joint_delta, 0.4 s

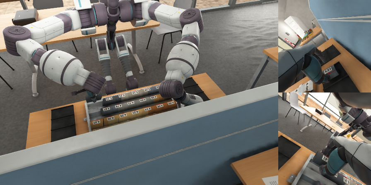R joints 137 46 -113 98 130 -105 -131, 607 -255 97, -10 0 -100, -100 0 10, 41, tips 22 28 153, 30 89 154, 6 90 155. L joints 134 21 -117 69 77 -101 132, 903 219 80, 0 9 -100, -4 -99 -9, 49, tips 21 -23 153, 29 -93 155, 6 -93 154. Torso joints 340. Base. Camera 1406 -232 873, -67 21 -71, 31 95 -1

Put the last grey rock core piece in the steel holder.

R490499501498493505497485t503529492i499481495m500489497 L490497500498494505504504t500503500i500498499m500498500 B500500500
